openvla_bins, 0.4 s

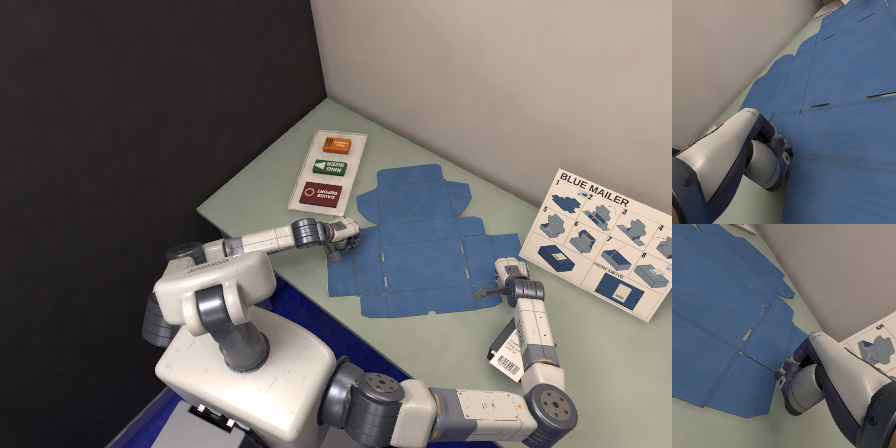R 455 162 1470, 13 45 89, -2 -89 45, 0, tips 21 44 81, 18 45 123, 6 44 74, -10 40 66, -22 39 60. L 53 64 1600, 23 48 85, -77 62 -14, 0, tips 21 -44 80, 18 -45 124, 6 -43 75, -10 -40 66, -22 -39 60. Base. Camera 1352, -12 -57 -81

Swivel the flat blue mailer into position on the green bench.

130 127 128 128 128 128 0 128 128 128 128 129 128 128 128 128 128 128 128 128 128 128 129 129 128 128 128 128 0 128 128 128 128 126 129 128 128 128 128 128 128 128 128 128 128 128 128
